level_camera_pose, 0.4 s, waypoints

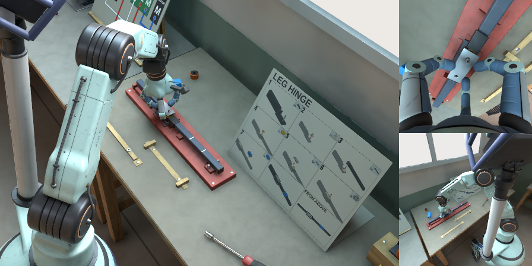R -110 1099 1112, 8 100 2, -81 7 -58, 36, tips 0 -29 133, 21 13 132, -21 13 132. Base. Camera 1996, 0 74 68, 100 -1 0
R473775528508600502419507442036t500500500i500500500m500500500 B500500500

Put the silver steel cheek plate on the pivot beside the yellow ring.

R473775528508600502419508442034m499500500
